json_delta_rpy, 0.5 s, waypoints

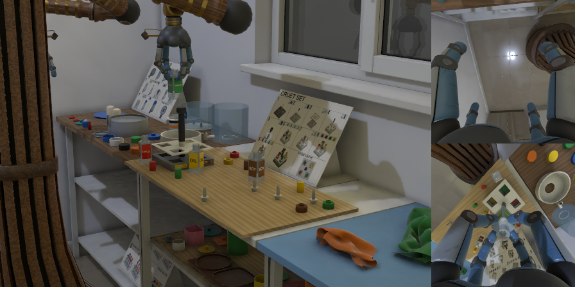R 484 53 345, 0 -1 -100, 100 8 0, 36, tips 0 -27 178, 27 0 178, 0 28 178, -28 0 178. L 111 656 309, 0 0 -100, 66 -75 0, 195, tips 0 110 179, 110 0 179, 0 -110 179, -110 0 179. Base. Camera -548 -2062 698, 48 84 -25, 87 -49 0

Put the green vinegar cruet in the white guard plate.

{"right": {"position": {"x": -24.9, "y": 37.2, "z": -60.0}, "rotation": {"roll": 0.2, "pitch": 0.2, "yaw": -0.1}, "grip": 0.11, "thumb": {"thumb_x": 0.0, "thumb_y": 13.7, "thumb_z": -6.9}, "index": {"index_x": -20.9, "index_y": 0.0, "index_z": -10.9}, "middle": {"middle_x": -0.1, "middle_y": -19.8, "middle_z": -9.9}, "ring": {"ring_x": 20.8, "ring_y": -0.1, "ring_z": -10.8}}, "left": {"position": {"x": 0.1, "y": -0.4, "z": 0.1}}, "base": {"forward": 0.0, "left": -0.2, "turn_left": 0.0}}
